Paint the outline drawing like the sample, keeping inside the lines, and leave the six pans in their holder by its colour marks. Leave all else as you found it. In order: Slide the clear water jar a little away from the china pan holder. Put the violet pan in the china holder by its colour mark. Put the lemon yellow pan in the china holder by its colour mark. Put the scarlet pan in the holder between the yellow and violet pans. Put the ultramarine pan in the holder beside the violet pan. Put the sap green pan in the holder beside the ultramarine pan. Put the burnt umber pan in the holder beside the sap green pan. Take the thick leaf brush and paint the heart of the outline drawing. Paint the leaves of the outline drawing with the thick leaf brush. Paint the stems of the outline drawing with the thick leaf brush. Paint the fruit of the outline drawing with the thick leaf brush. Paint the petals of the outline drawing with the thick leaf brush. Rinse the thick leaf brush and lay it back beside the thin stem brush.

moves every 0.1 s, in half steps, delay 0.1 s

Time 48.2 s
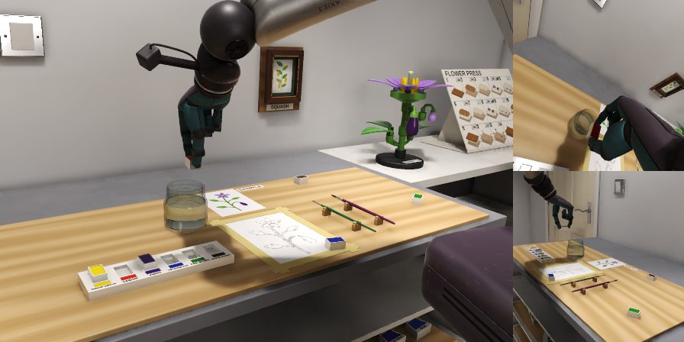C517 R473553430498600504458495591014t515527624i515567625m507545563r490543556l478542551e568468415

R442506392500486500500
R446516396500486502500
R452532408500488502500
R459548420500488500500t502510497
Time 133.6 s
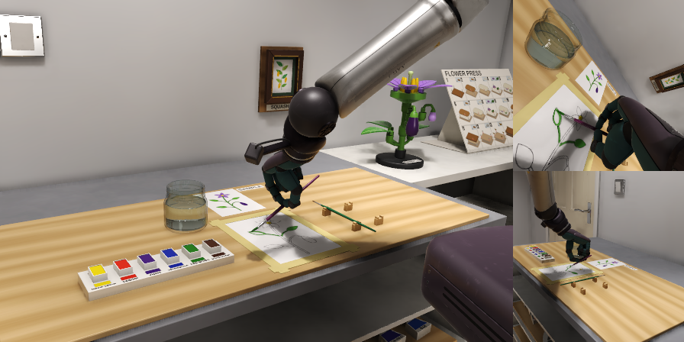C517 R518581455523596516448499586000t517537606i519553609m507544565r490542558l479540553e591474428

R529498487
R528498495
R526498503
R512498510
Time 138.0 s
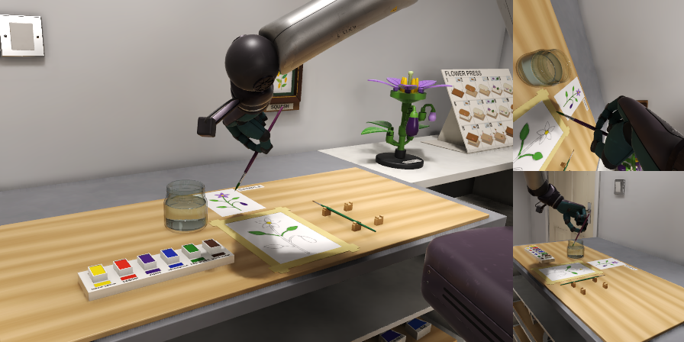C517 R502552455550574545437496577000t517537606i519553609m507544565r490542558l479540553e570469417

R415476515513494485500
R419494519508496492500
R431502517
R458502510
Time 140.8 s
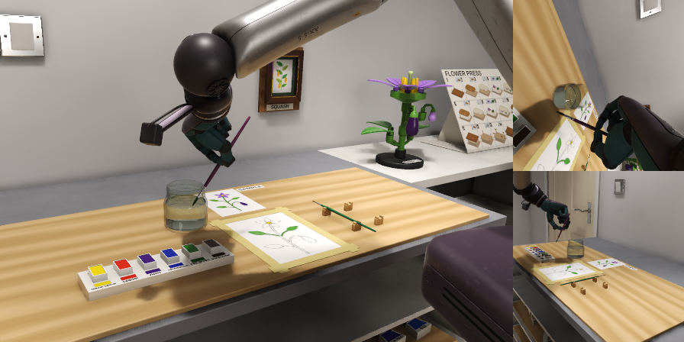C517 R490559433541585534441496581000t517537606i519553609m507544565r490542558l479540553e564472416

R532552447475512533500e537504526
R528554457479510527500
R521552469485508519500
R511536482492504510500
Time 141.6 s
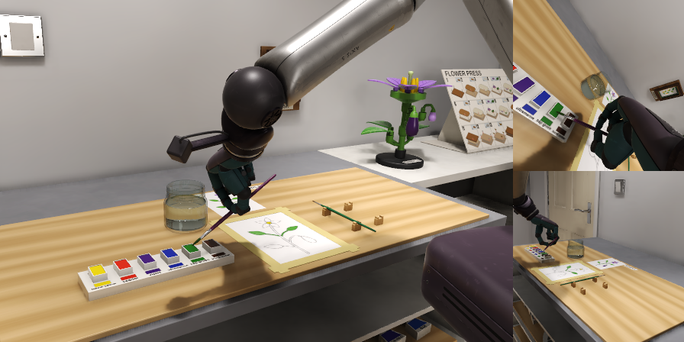C517 R495572423523596516449498586000t517537606i519553609m507544565r490542558l479540553e568474421

R504512498
R504516500
R504514502
R500508506
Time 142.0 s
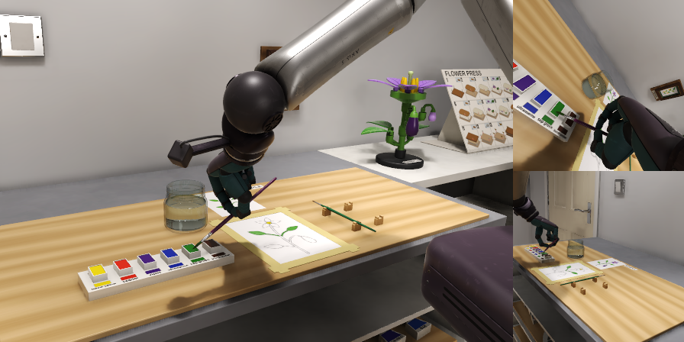C517 R496575423523596516449498586000t517537606i519553609m507544565r490542558l479540553e567475422

R496502510
R491498514
R493498514
R500498504
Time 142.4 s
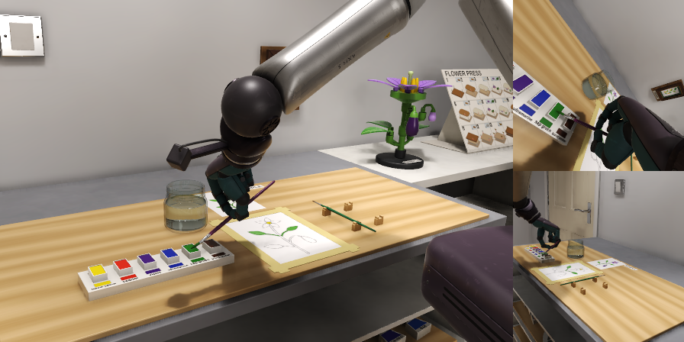C517 R494575425524596516449498586000t517537606i519553609m507544565r490542558l479540553e567476422

R506498492
R511498484
R513496483
R509490486
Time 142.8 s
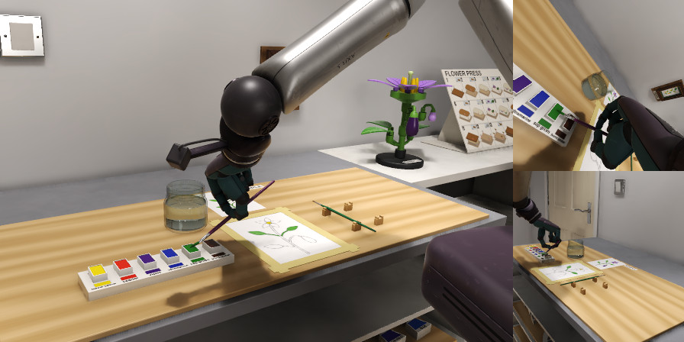C517 R495575424523596516449498586000t517537606i519553609m507544565r490542558l479540553e567475422

R506482492
R520474505
R543470520
R575478537e578468501
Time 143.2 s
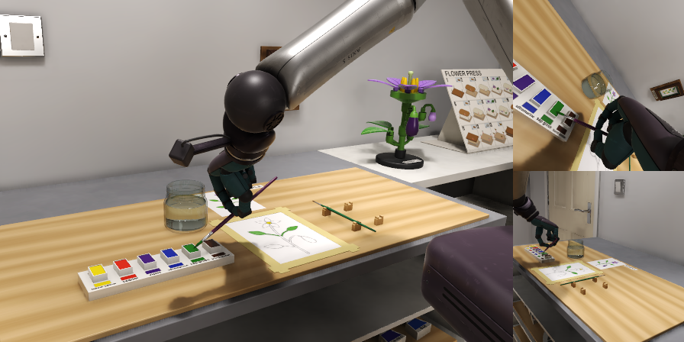C517 R497572424524596516449498586000t517537606i519553609m507544565r490542558l479540553e571472421

R598492548e594470502
R612502555e602470498
R614504555500500502500
R610510553
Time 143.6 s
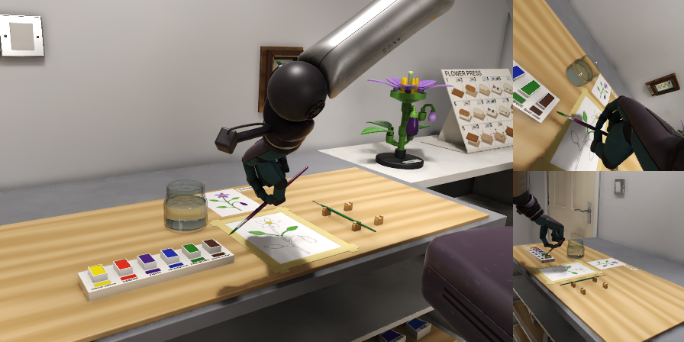C517 R514571433523596516449498586000t517537606i519553609m507544565r490542558l479540553e589466420

R602518550
R575536535
R543546520e519522527
R518538505
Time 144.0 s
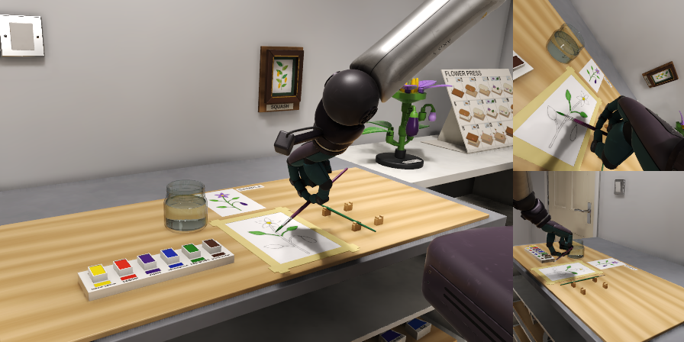C517 R530575441522596516449498586000t517537606i519553609m507544565r490542558l479540553e599465420

R508518500500500500500
R502504498
hold
hold
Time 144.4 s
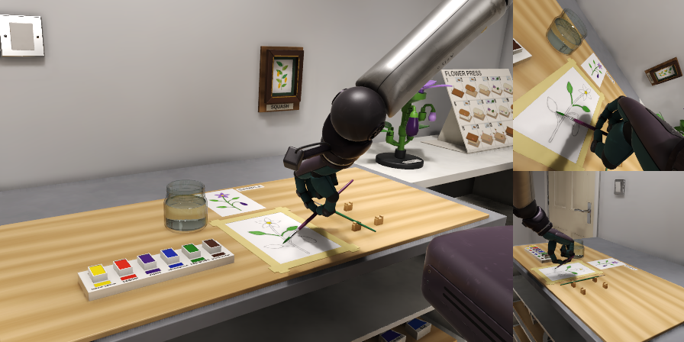C517 R532579441522596516449498586000t517537606i519553609m507544565r490542558l479540553e599467422

R502498500
hold
hold
R502498500
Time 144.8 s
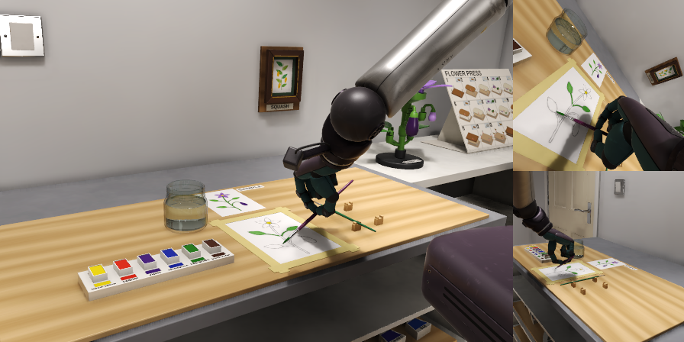C517 R532579441523596516449498586000t517537606i519553609m507544565r490542558l479540553e599467422

hold
hold
hold
R502504500
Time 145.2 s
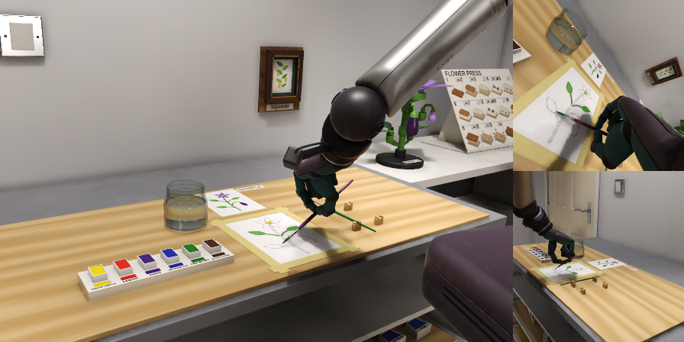C517 R532579441523596516449498586000t517537606i519553609m507544565r490542558l479540553e599467422

R504510498
R504512500
R504510500
R500504504
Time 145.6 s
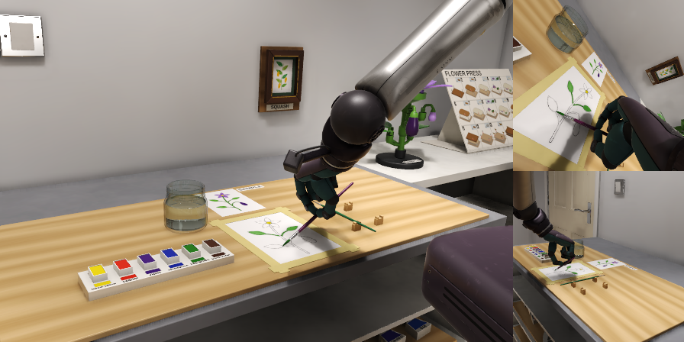C517 R532581442523596516449498586000t517537606i519553609m507544565r490542558l479540553e599469424

R494500506
R488498506
R484500503
R482500499
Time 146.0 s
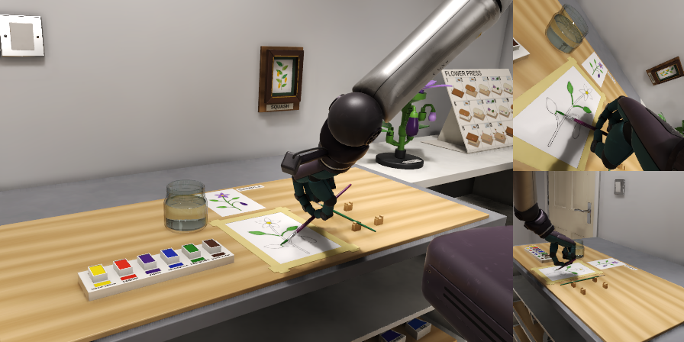C517 R530581443523596516449498586000t517537606i519553609m507544565r490542558l479540553e597470424

R482498497
R482498493
R482498489
R485498487
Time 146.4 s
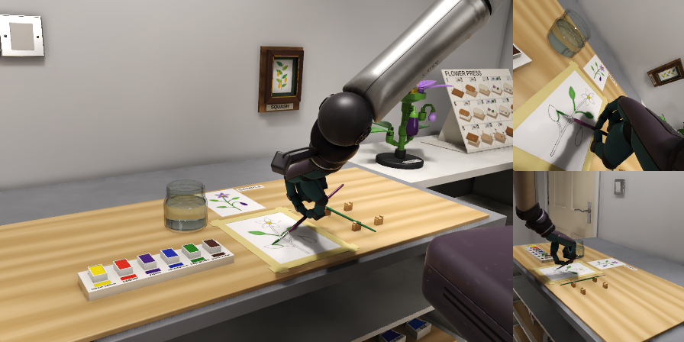C517 R527581442523596516449498586000t517537606i519553609m507544565r490542558l479540553e594471425

R487498487
R498498488
R510498490
R520498491
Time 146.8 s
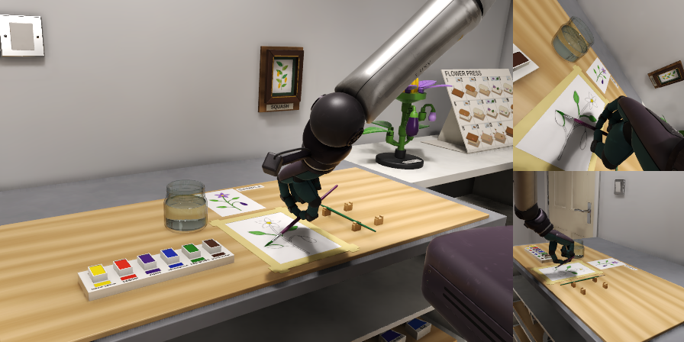C517 R524581441523596516449498586000t517537606i519553609m507544565r490542558l479540553e592471425

R522498493
R524500495
R522500499
R522500503e518498501
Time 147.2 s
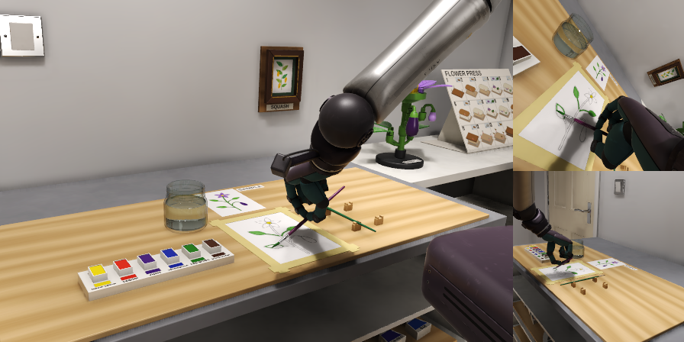C517 R528581440522596516449498586000t517537606i519553609m507544565r490542558l479540553e595469424

R522498507e520500501
R518498511
R510498512
R496498512
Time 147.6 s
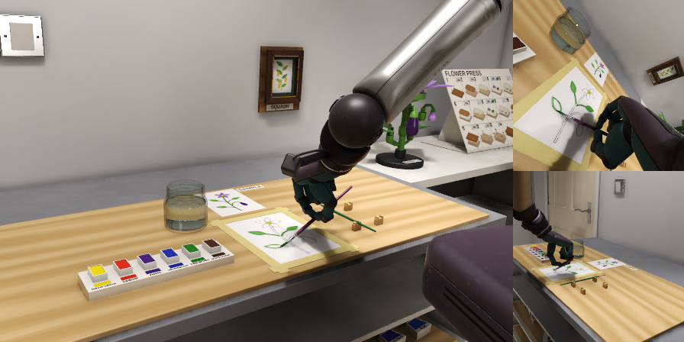C517 R531581441522596516449498586000t517537606i519553609m507544565r490542558l479540553e598469424

R484498509
R476500501
R474500495
R476498489
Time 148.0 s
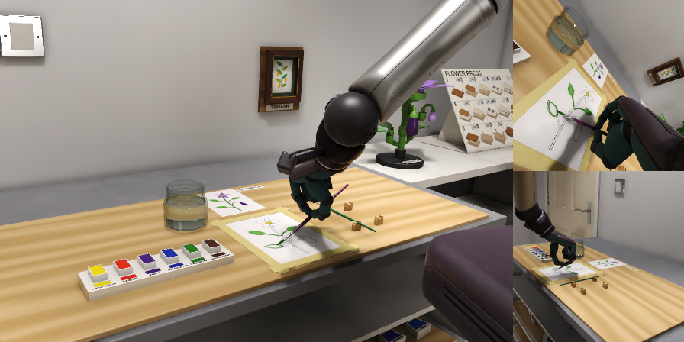C517 R528581442523596516449498586000t517537606i519553609m507544565r490542558l479540553e595470425

R481498485
R497498486
R512498488
R526498493
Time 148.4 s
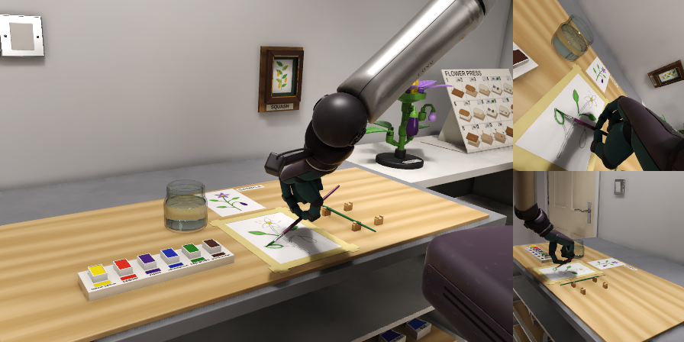C517 R526581440523596516449498586000t517537606i519553609m507544565r490542558l479540553e593470425

R532498497
R530498505
R524498511
R508500512
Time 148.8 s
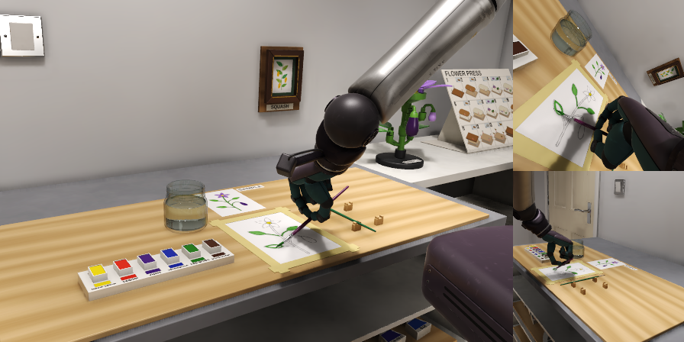C517 R530581440522596516449498586000t517537606i519553609m507544565r490542558l479540553e596469424

R492500510
R480498503e490512512
R478498497
R478498491
